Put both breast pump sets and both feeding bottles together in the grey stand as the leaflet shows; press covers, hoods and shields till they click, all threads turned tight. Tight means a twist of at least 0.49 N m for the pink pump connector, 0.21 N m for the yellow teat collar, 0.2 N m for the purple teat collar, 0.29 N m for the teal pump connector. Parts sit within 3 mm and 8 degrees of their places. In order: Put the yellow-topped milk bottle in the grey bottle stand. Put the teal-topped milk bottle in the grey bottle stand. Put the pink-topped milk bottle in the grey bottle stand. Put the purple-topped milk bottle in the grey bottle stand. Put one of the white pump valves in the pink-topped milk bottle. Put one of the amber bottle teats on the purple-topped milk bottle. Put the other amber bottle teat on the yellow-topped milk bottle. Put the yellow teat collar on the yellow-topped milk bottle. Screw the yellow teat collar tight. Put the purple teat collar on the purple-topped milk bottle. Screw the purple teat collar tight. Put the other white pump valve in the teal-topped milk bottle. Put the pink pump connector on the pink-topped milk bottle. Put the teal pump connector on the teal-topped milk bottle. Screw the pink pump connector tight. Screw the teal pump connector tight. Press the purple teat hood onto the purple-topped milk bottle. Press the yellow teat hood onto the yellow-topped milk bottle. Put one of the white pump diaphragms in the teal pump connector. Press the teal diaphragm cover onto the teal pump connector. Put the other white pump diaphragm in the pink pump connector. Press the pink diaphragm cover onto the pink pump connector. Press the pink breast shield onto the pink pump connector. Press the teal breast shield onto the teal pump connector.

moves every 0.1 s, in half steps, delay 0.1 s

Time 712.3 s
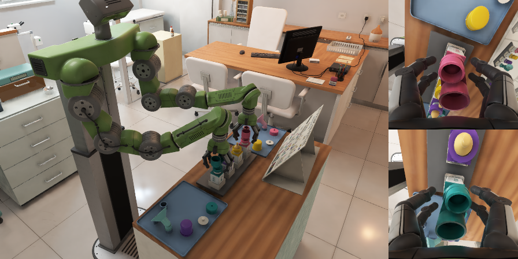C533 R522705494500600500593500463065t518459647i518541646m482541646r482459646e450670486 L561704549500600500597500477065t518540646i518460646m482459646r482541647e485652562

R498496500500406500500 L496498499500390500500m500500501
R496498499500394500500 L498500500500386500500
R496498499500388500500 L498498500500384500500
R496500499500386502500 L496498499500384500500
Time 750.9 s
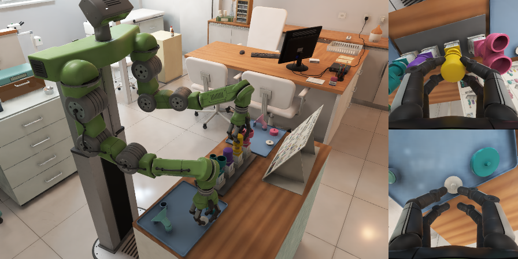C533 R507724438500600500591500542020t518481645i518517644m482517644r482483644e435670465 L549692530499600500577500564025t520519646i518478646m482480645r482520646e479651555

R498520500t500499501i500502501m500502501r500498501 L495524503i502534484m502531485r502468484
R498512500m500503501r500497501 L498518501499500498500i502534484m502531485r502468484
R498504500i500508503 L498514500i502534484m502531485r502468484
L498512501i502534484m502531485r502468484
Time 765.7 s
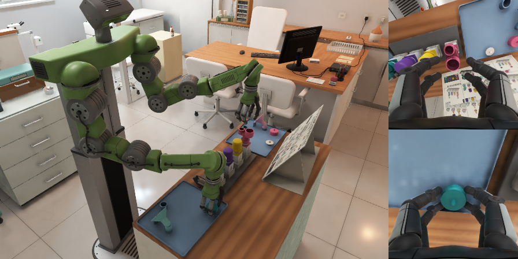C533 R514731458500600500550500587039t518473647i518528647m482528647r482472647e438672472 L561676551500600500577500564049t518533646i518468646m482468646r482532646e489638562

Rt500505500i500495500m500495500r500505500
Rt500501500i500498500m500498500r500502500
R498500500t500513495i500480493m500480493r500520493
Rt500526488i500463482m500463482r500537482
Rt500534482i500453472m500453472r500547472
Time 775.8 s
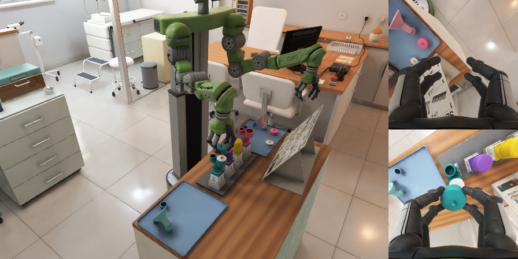C533 R524676489500600500586500551030t519478645i518524646m482523645r482477645e498632560 L651676608500600500598500518049t518533646i518468646m482468646r482532646e593638654

Ri504455473m504456474r504544474
Ri504455473m504456474r504544474 L494502499t500496500i500504500m500504500r500496500
Ri504455473m504456474r505544474 L485512492t500490500i500510500m500509500r500490500
Ri504455473m505456474r505544474 L468526480t500498500i500503500m500502500r500497500
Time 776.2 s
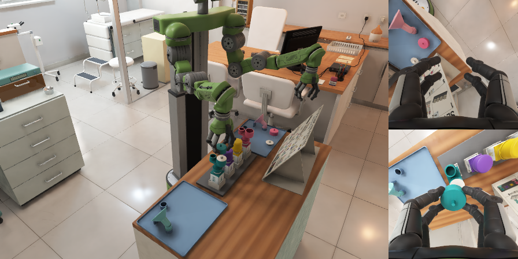C533 R524676489500600500586500551030t519478645i518524646m482523645r482477645e498632560 L650676608500600500598500518046t518531646i518469646m482469646r482530646e593639654

Ri505455473m505456474r505544474 L446546462500498500500t500495499i500508499m500508499r500492499
Ri505455473m505456474r505544474 L427562447t500497500i500502500m500502500r500498500
Ri505455473m505456474r505544474 L416570440500496500500i500505500m500504500r500496500
Ri505455473m505456474r505544474 L412574439t500496501m500503501r500497501e461554484
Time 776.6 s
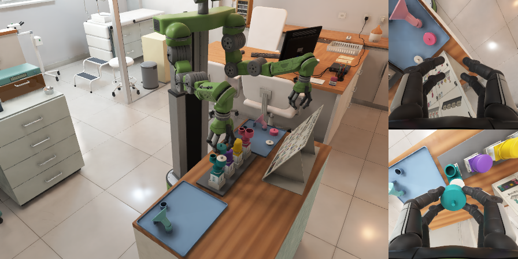C533 R524676489500600500586500551030t519478645i518524646m482523645r482477645e498632560 L639687599500600500598500519032t518524646i518476646m482476646r482524646e588647652

Ri505455473m505456474r505544474 L413576437500496500500t500498500i500504500m500503500r500496500
Ri505455473m505456474r505544474 L415576437t500499500i500501500m500500501r500499500
Ri505455473m505456474r505544474 L413576437498496501500t500499500m500501500
Ri505455473m505456474r505544474 L418572440498496501500
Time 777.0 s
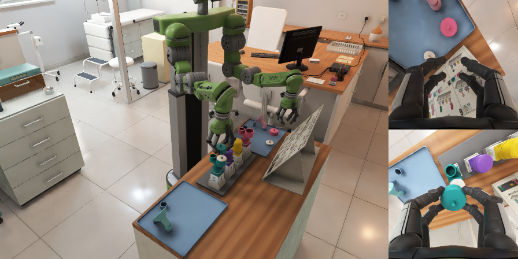C533 R524676489500600500586500551030t519478645i518524646m482523645r482477645e498632560 L620704585500600501598499522027t518522646i518479646m482478647r482521646e579659648

Ri505455473m505456474r505544474 L427562447
Ri505455473m505456474r505544474 L440550458498498500500m500501500
Ri505455473m505456474r505544474 L459534473
Ri505455473m505456474r505544474 L477518486
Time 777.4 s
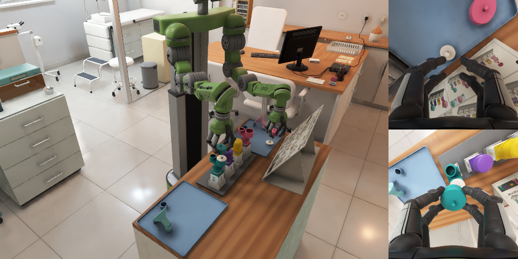C533 R524676489500600500586500551030t519478645i518524646m482523645r482477645e498632560 L605717574500600501597499524026t518521647i518479646m482478646r482521647e574668643

Ri505455473m505456474r505544474 L491506496
Ri505455473m505456474r505544474
Ri505455473m505456474r505544474
Rt498530486i505455473m505456474r505544474
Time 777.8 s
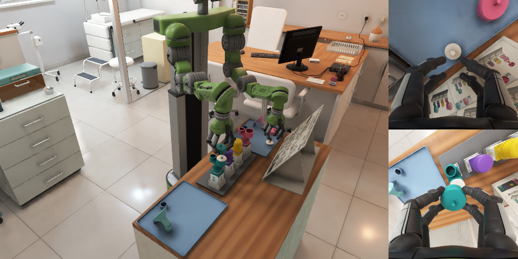C533 R524676489500600500586500551030t519478645i518524646m482523645r482477645e498632560 L603718572500600500597500524026t518521647i518479646m482479647r482521647e572670642

Ri505455473m505456474r505544474
Ri505455473m505456474r505544474
Ri505455473m505456474r505544474 L501500504
Ri505455473m505456474r505544474
Ri505455473m505456474r505544474
Ri505455473m505456474r505544474
Ri505455473m505456474r505544474
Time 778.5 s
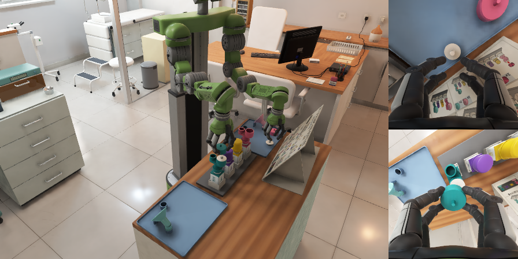C533 R524676489500600500586500551030t519478645i518524646m482523645r482477645e498632560 L604718572500600500597500524026t518521647i518479646m482479647r482522647e573670642

Ri505455473m505456474r505544474
Ri505455473m505456474r505544474 L499502504
Ri505455473m505456474r505544474 L497508503
Ri505455473m505456474r505544474 L497518505500498500500
Ri505455473m505456474r505544474 L497526505
Ri505455473m505456474r505544474 L499530504
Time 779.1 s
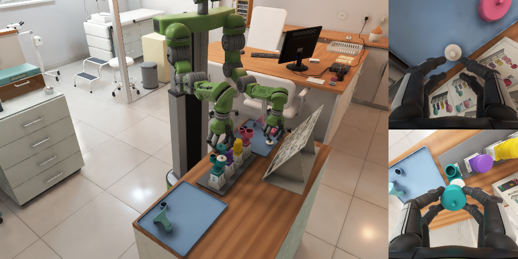C533 R524676489500600500586500551030t519478645i518524646m482523645r482477645e498632560 L603720572500600500597500525026t518521647i518479646m482479647r482522647e572671643

Ri505455473m505456474r505544474 L500528502
Ri505455473m505456474r505544474 L501524502
Ri505455473m505456474r505544474 L501516504
Ri505455473m505456474r505544474 L499508504
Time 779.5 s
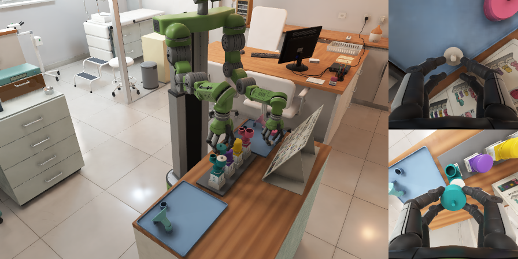C533 R524676489500600500586500551030t519478645i518524646m482523645r482477645e498632560 L603727573500600500597500525026t518521647i518479646m482479647r482522647e572674643

Ri505455473m505456474r505544474
Ri505455473m505456474r505544474
Ri505455473m505456474r505544474
Ri505455473m505456474r505544474 Lt500498500i500501500m500501500r500499500
Ri505455473m505456474r505544474 Lt500495500i500504500m500505500r500495500
Ri505455473m505456474r505544474 Lt500495500
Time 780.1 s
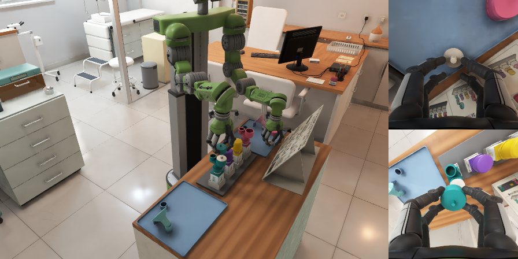C533 R524676489500600500586500551030t519478645i518524646m482523645r482477645e498632560 L603728573500600500597500525026t518521647i518479646m482479647r482521647e572674643

Ri505455473m505456474r505544474 Lt500495500i500504500m500505500r500495500
Ri505455473m505456474r505544474 Lt500495500i500504500m500505500r500495500
Ri505455473m505456474r505544474 Lt500495500i500504500m500505500r500495500
Ri505455473m505456474r506544474 Lt500495500i500504500m500505500r500495500
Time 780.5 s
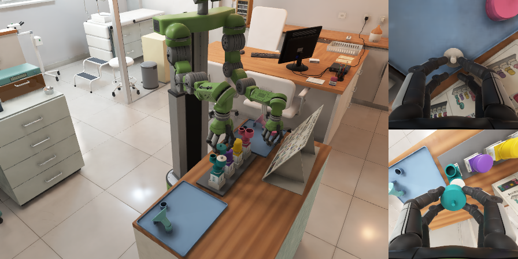C533 R524676489500600500586500551030t519478645i518524646m482523645r482477645e498632560 L603728573500600500597500525015t518514647i518483646m482484647r482516647e572674643

Ri505455473m506456474r506544474 Lt500495500i500504500m500505500r500495500
Ri506455473m506456474r506544474 Lt501500500i500499500m500505500r500495500
Ri506455473m506456474r506544474 Lt500501500m500505500r500495500
Ri506455473m506456474r506544474 Lm500505500r500495500
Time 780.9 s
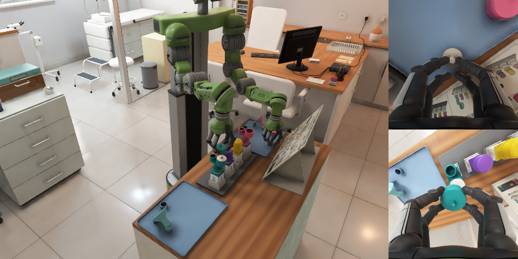C533 R524676489500600500586500551030t519478645i518524646m482523645r482477645e498632560 L603728573500600500597500525010t518511647i518485647m482490647r482510647e572674643

Ri506455473m506456474r506544474 Lt500498499i500502499m500501499r500499499
Ri506455473m506456474r506544474 Lt500493498i500508498m500506497r500494497
Ri506455473m506456474r506544474 Lt500489496i500514495m500511494r500489494
Ri506455473m506456474r506544474 Lt500489495i500516494m500514493r500486493
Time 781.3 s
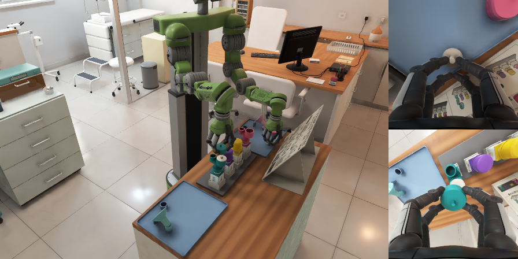C533 R524676489500600500586500551030t519478645i518524646m482523645r482477645e498632560 L603728573500600500597500525009t518510647i518485646m482493646r482507646e572674643

Ri506455473m506456474r506544474 L501484502
Ri506455473m506456474r506544474 L500466502t500490495
Ri506455473m506456474r506544474 L498432501500498502500
Ri506455473m506456474r506544474 L494402499500492502500
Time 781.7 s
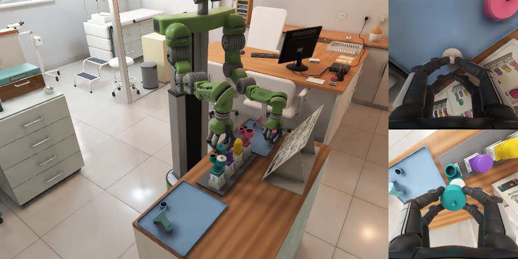C533 R524676489500600500586500551030t519478645i518524646m482523645r482477645e498632560 L603725573500600500597500525007t518509646i518486646m482495645r482506645e572673643

Ri506455473m506456474r506544474 L482384483500480500500
Ri506455473m506456474r506544474 L461384467502468500500
Ri506455473m506456474r506544474 L444388451502458500500
Ri506455473m506456474r506544474 L434398442500452500500
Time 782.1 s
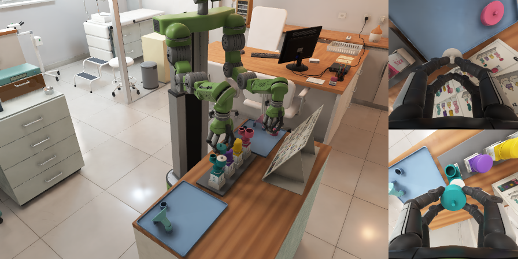C533 R524676489500600500586500551030t519478645i518524646m482523645r482477645e498632560 L599702569500600500593500538007t518509646i518486646m482495645r482506645e572662638

Ri506455473m506456474r506544474 L426410434500448500500
Ri506455473m506456474r506544474 L420422431500450500500
Ri506455473m506456474r506544474 L420444431500458502500
Ri506455473m506456474r506544474 L425468436498466501500
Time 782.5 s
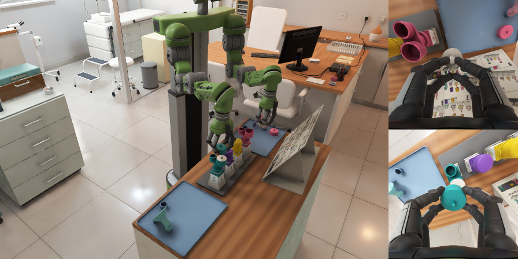C533 R524676489500600500586500551030t519478645i518524646m482523645r482477645e498632560 L584683554501600501573499568007t518509646i518486646m482495645r482506645e567647625

Ri506455473m506456474r506544474 L444486453498476500500
Ri506455473m506456474r506544474 L466494473498488500500
Ri506455473m506456474r506544474 L484498490498496501500
Ri506455473m506456474r506544474 L496498499498498501500
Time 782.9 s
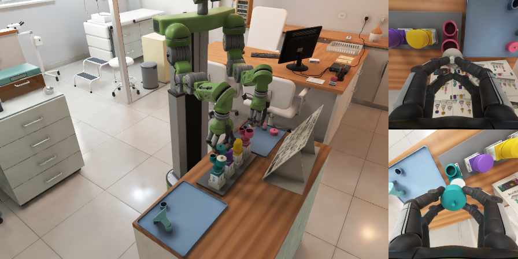C533 R524676489500600500586500551030t519478645i518524646m482523645r482477645e498632560 L571679543501600501559499581007t518509646i518486646m482495645r482506645e562643615

Ri506455473m506456474r506544474
Ri506455473m506456474r506544474
Ri506455473m506456474r506544474
Ri506455473m506456474r506544474
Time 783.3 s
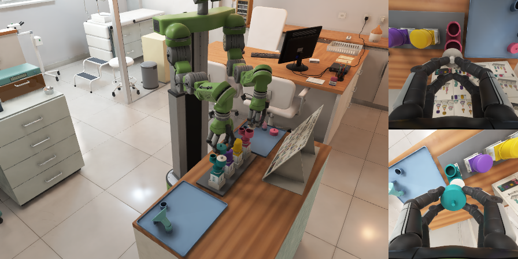C533 R524676489500600500586500551030t519478645i518524646m482523645r482477645e498632560 L571679542500600500558500581007t518509646i518486646m482495645r482506645e562644614

Ri506455473m506456474r506544474 L499500506
Ri506455473m506456474r506544474 L498502510
Ri506455473m506456474r506544474 L495508511
Ri506455473m506456474r506544474 L493514513
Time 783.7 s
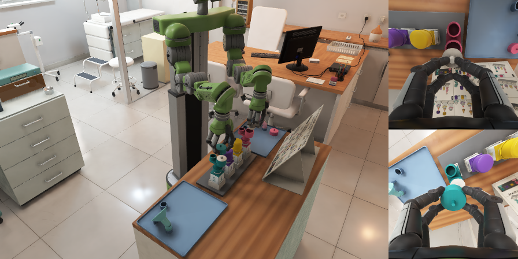C533 R524676489500600500586500551030t519478645i518524646m482523645r482477645e498632560 L570680543500600500558500581007t518509646i518486646m482495645r482506645e562644615

Ri506455473m506456474r506544474 L493518511e499512504
Ri506455473m506456474r506544474 L496522509500500502500e499512504
Ri506455473m506456474r506544474 L496522507e501514502
Ri506455473m506456474r506544474 L499520506e500514500
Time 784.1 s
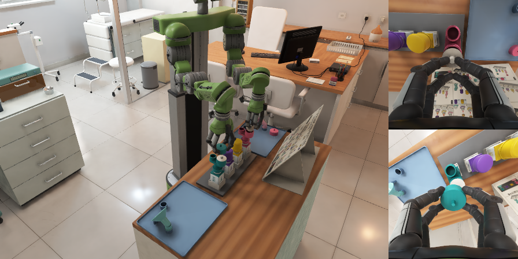C533 R524676489500600500586500551030t519478645i518524646m482523645r482477645e498632560 L569683544500600500558500581007t518509646i518486646m482495645r482506645e561647617

Ri506455473m506456474r506544474 L499512504e500506498
Ri506455473m506456474r506544474 L501508504
Ri506455473m506456474r506544474 L501506504
Ri506455473m506456474r506544474
